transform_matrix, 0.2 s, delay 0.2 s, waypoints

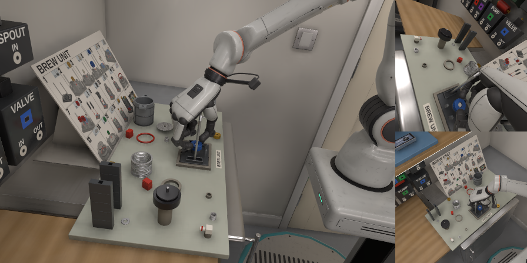R 554 49 900, -12 -10 -99, 75 64 -16, 14, tips 19 40 155, 28 87 157, 9 64 99, -14 59 88, -31 58 79. Base. Camera 497 716 1342, 7 -86 -51, -98 -15 12
matrix: -0.652 0.748 -0.121 0.554 0.758 0.645 -0.100 0.049 0.003 -0.157 -0.988 0.900; gripper: 0.014; thumb: 0.019 0.040 0.155; index: 0.028 0.087 0.157; middle: 0.009 0.064 0.099; ring: -0.014 0.059 0.088; little: -0.031 0.058 0.079
base: 0.000 0.000 0.000

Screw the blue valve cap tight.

matrix: -0.655 0.746 -0.120 0.553 0.756 0.646 -0.105 0.048 -0.001 -0.159 -0.987 0.900; gripper: 0.020; thumb: 0.024 0.036 0.155; index: 0.025 0.092 0.157; middle: 0.009 0.064 0.098
